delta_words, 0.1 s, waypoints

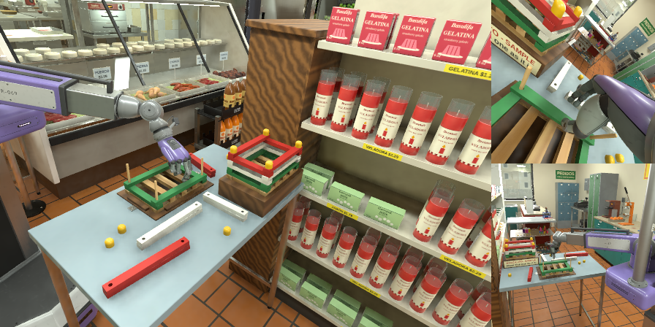R -172 557 844, 0 100 -2, 81 -1 -59, 33, tips 15 23 122, 24 71 123, 6 71 123, -8 30 73, -18 31 65. Base. Camera 656, 5 50 86, 100 -9 0

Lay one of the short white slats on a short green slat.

R up 26 tipaway 0 close 1t500500500i500500500m500500500r499501503l500501502 B500501500
